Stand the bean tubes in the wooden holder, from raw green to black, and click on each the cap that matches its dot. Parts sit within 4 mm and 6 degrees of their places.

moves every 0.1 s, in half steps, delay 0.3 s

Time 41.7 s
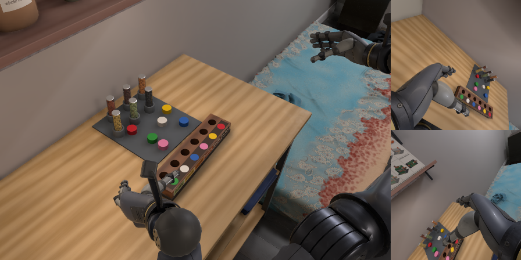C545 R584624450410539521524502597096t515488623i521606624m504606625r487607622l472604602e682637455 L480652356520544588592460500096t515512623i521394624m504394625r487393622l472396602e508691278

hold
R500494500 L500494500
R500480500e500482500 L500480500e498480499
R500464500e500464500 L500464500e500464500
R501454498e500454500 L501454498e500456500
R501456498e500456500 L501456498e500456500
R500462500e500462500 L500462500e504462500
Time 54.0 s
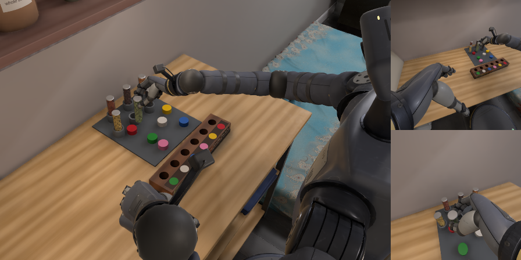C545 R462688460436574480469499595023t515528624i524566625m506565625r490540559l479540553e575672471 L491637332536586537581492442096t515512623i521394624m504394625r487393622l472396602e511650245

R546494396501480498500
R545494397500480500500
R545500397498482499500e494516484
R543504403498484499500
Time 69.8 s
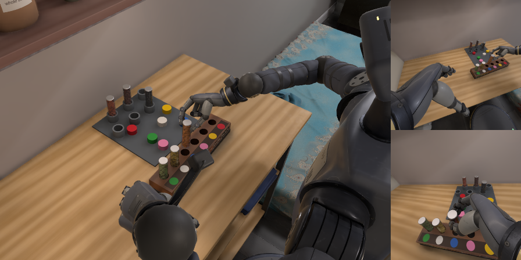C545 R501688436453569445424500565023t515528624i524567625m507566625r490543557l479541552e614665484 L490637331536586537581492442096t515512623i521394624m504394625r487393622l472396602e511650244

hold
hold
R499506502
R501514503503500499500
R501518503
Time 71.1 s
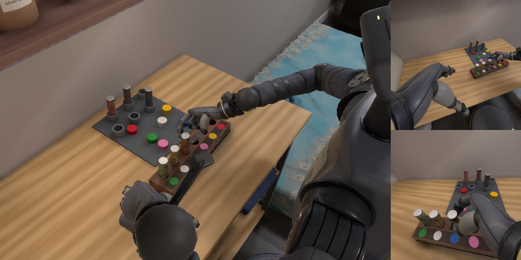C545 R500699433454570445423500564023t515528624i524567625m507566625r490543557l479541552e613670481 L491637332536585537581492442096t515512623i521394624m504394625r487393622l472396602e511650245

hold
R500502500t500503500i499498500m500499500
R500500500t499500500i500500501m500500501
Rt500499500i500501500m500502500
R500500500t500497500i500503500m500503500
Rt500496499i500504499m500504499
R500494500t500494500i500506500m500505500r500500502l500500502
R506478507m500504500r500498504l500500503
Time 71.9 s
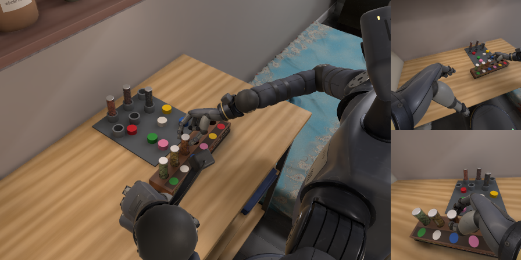C545 R501701433454570446423500564025t516527624i524568626m507567625r490543557l479541552e614671481 L491637332536586537581492442096t515512623i521394624m504394625r487393622l472396602e511650245

R508458516500502500500t500496501m500503501r500500504l500499503
R492446534500508500500r500501503l500500503
R471446549500512500500r500500503l500500502
R444470557501518498500l500500502
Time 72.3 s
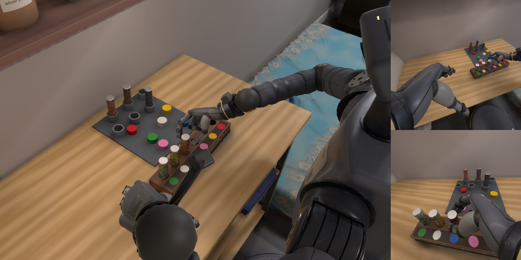C545 R501699434454570445423500564036t516522624i524574626m507572625r490542560l478541554e614670481 L491637332536586537581492442096t515512623i521394624m504394625r487393622l472396602e511650245

R423494559501522498500e438508493
R415508558501526498500r500499501
R415510558501528498500r500499501l501499501
R416510556503528499500r500499501
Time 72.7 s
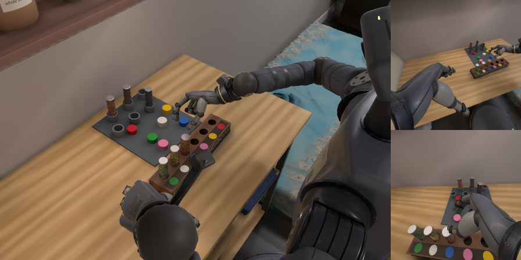C545 R497690442451570449428500569040t515519624i524574626m507574626r490542563l478541557e610666483 L491637332536586537581492442096t515512623i521394624m504394625r487393622l472396602e511650245

R416510556503528499500r500499501e422512474
R416510556501530498500r500500501l500500501e421506471
R413510557501530498500e419502466
R413510557503528499500e417498461
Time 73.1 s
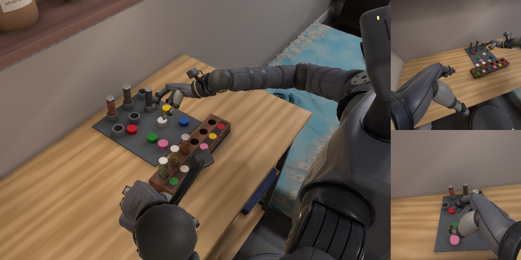C545 R476691456442572461444500583040t515519624i524574626m507574626r490541565l479539559e594670479 L491637332536586537581492442096t515512623i521394624m504394625r487393622l472396602e511650245

R414512555503526499500e416490458
R415514553502524501500e413484453
R416518550502520501500
R428526533502512501500
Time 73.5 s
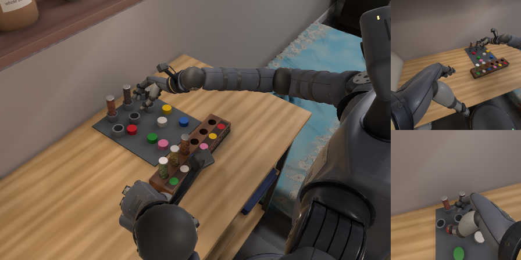C545 R458693469437573473462501593040t515519624i524574626m507574626r490540566l478539560e577670472 L491637332536586537581492442096t515512623i521394624m504394625r487393622l472396602e511650245

R444532515502506501500
R462530503
R476524496
R488514497
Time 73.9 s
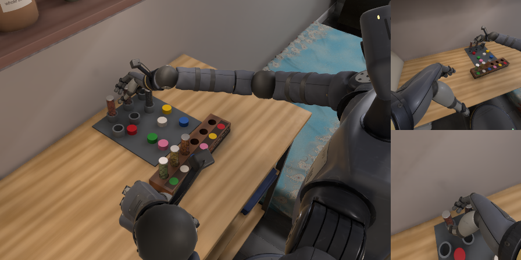C545 R440697479434573482475501597040t515519624i524574626m507574626r490540566l478539560e559666462 L491637332536586537581492442096t515512623i521394624m504394625r487393622l472396602e512650245

hold
R500500500
hold
Rt500505500i500495500m499495500
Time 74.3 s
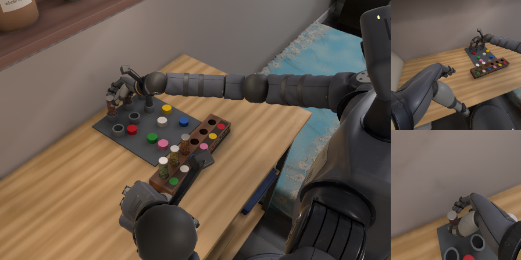C545 R434702479434573483476500597040t515519624i524574626m507574626r490540566l478539560e553665455 L491637331536586537581492442096t515512623i521394624m504394625r487393622l472396602e512650245

R500502500t500512500i500488500m499488500
R498504499t500505499i500497499m500497499l501500499
R500504500t500501500i500497500m500497500l501500500
Rt500501499i499497499m500498499
Rt500507499i499494499m500495499r500500498l500500499
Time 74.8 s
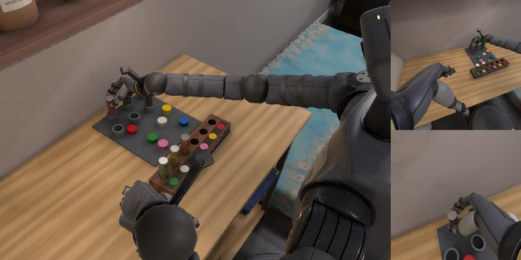C545 R434703479433573484476500597029t515525625i524569626m506568626r490540566l478539560e553665455 L491637332536586537581492442096t515512623i521394624m504394625r487393622l472396602e512650245

R500500500t500508499i499495499m500496499r500500497l500500497
hold
R500496500r500500497l500500498
R500478500r500500497l500500498
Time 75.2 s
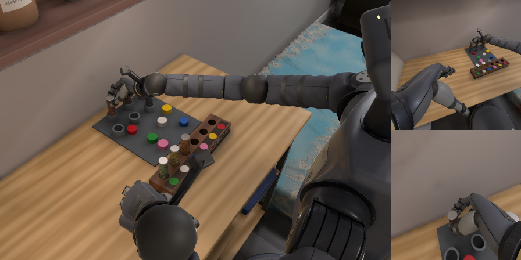C545 R434703479433573484476500597024t515527624i523566625m506565625r490540565l479539559e552665455 L491637332536586537581492442096t515512623i521394624m504394625r487393622l472396602e512650245

R505454498l500501498
R527440487500496500500i500496499r500500497l501501498
R553444477498492499500e555506555
R576460469498486499500r500501498l500501498e575514564
